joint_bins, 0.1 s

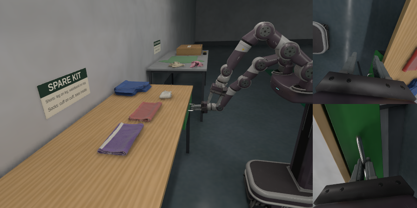R joints 0 105 29 17 0 -55 -90, 695 -189 711, 99 0 -10, -10 0 -99, 12. L joints -2 48 -8 110 1 14 -89, 541 171 907, 28 -1 -96, 96 1 28, 49. Torso joints 706. Base. Camera 587 1402 1401, 24 -89 -38, -97 -24 -5

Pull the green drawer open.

128 121 137 131 128 123 128 0 128 128 128 128 128 128 128 133 128 128 128 128
